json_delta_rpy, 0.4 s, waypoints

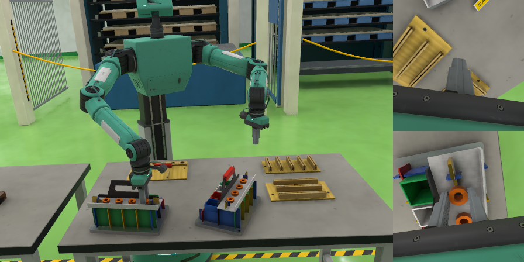R 741 -402 119, 0 0 -100, 79 -61 0, 28. L 740 135 231, 0 -2 -100, -100 -7 1, 0. Base. Camera 1870 -774 815, -83 45 -34, 49 87 -5

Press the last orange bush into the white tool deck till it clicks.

{"right": {"position": {"x": -4.5, "y": 0.0, "z": -22.3}, "rotation": {"roll": 0.0, "pitch": 0.1, "yaw": 0.0}, "grip": 0.17}, "left": {"position": {"x": -0.1, "y": 0.6, "z": -0.1}}}
